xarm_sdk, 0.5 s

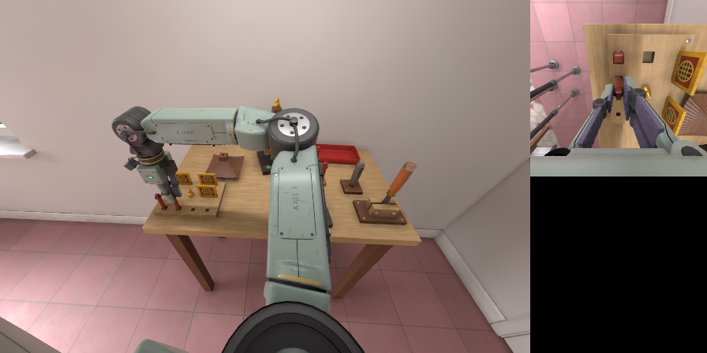R 512 441 90, 0 0 -100, 96 28 0, 15. Base. Camera 234 27 547, 69 24 -68, 33 -94 0
arm.set_servo_cartesian([512.3, 441.3, 89.5, 180.0, -0.2, 106.1])
arm.set_gripper_position(107)
base.move(0.0, 0.0, 0.0)

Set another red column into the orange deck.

arm.set_servo_cartesian([516.4, 435.8, 114.9, 180.0, -0.2, 106.2])
arm.set_gripper_position(91)
base.move(-0.1, -0.1, 0.0)
